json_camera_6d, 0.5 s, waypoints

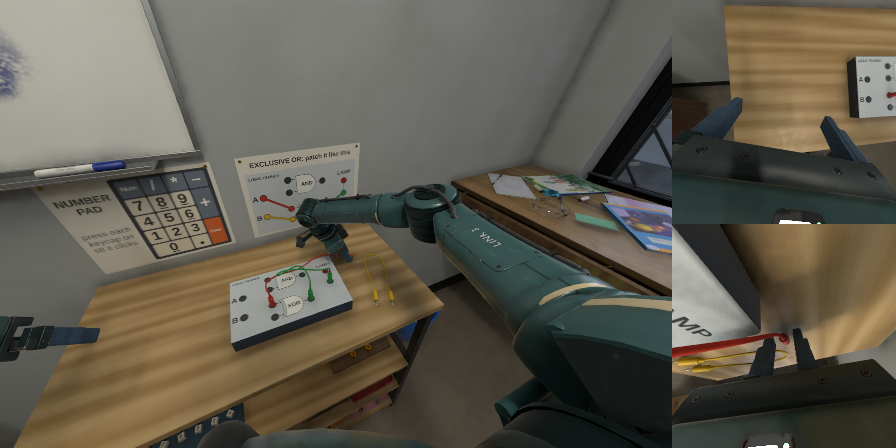R 34 98 709, 48 60 64, -32 -56 77, 26. L -429 171 327, -7 42 90, 99 -7 11, 110. Base. Camera 1290, 0 -81 -58
{"right": {"position": [0.034, 0.098, 0.709], "rotation": [-0.819, 0.569, 0.077, -0.315, -0.558, 0.768], "gripper": 0.026}, "left": {"position": [-0.429, 0.171, 0.327], "rotation": [-0.110, -0.904, 0.413, 0.992, -0.072, 0.107], "gripper": 0.110}, "base": [0.000, 0.000, 0.000]}

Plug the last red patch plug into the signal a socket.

{"right": {"position": [0.033, 0.098, 0.709], "rotation": [-0.819, 0.569, 0.076, -0.316, -0.558, 0.767], "gripper": 0.001}, "left": {"position": [-0.429, 0.171, 0.327], "rotation": [-0.110, -0.904, 0.413, 0.992, -0.072, 0.107], "gripper": 0.110}, "base": [0.000, 0.000, 0.000]}
